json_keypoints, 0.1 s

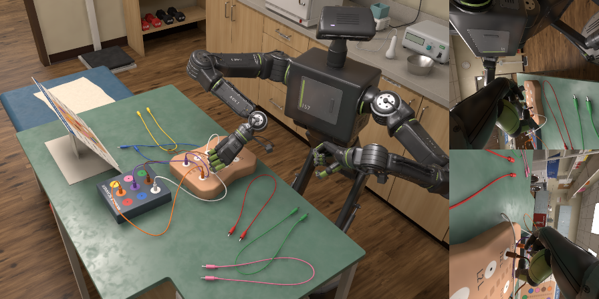R 467 -189 988, 26 -68 -68, 93 37 -1, 11, tips 18 28 107, 18 65 108, 6 43 74, -10 40 66, -21 39 59. L 365 147 1088, 44 -59 -68, 80 60 -1, 12, tips 18 -28 106, 18 -66 107, 7 -44 74, -10 -41 66, -21 -39 60. Base. Camera 1345 589 1989, -60 -50 -62, -64 77 1
{"right": {"points": [434.9, -106.9, 1070.1, 452.2, -194.4, 988.3, 480.9, -183.1, 988.1], "thumb": [17.7, 28.5, 106.9], "index": [17.6, 65.4, 107.7], "middle": [6.2, 43.1, 74.0], "ring": [-10.1, 40.3, 66.5], "little": [-21.1, 39.3, 59.4]}, "left": {"points": [312.2, 218.2, 1169.3, 377.7, 156.9, 1087.9, 352.3, 137.7, 1088.2], "thumb": [17.6, -27.9, 106.5], "index": [17.7, -65.7, 107.4], "middle": [6.6, -43.7, 74.0], "ring": [-9.6, -40.5, 66.0], "little": [-20.9, -38.8, 59.9]}, "base": [0.0, 0.0, 0.000]}

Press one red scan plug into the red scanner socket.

{"right": {"points": [434.9, -107.0, 1070.1, 452.3, -194.5, 988.3, 480.8, -183.2, 988.1], "thumb": [17.6, 28.7, 106.8], "index": [17.5, 65.2, 107.7], "middle": [6.2, 43.2, 74.2], "ring": [-10.2, 40.4, 65.8], "little": [-20.7, 38.8, 59.6]}, "left": {"points": [312.4, 217.9, 1169.2, 377.9, 156.7, 1087.9, 352.4, 137.3, 1088.2], "thumb": [17.7, -28.2, 106.3], "index": [17.7, -65.8, 107.3], "middle": [6.6, -43.7, 74.1], "ring": [-9.7, -40.6, 65.4], "little": [-20.7, -38.7, 60.0]}}
